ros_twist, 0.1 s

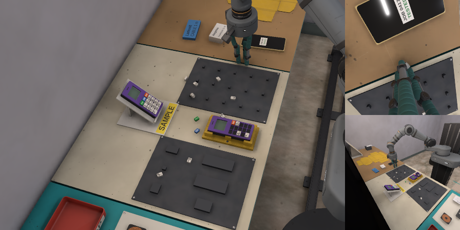R 473 -388 795, -8 -2 -100, -92 -38 8, 19. Camera 265 735 1830, 27 -59 -76, -94 -34 -7

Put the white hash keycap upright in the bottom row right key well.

twist: {linear: {x: 0.000, y: 0.000, z: 0.015}, angular: {x: 0.02, y: -0.04, z: 0.00}}
gripper: {position: 0.016}
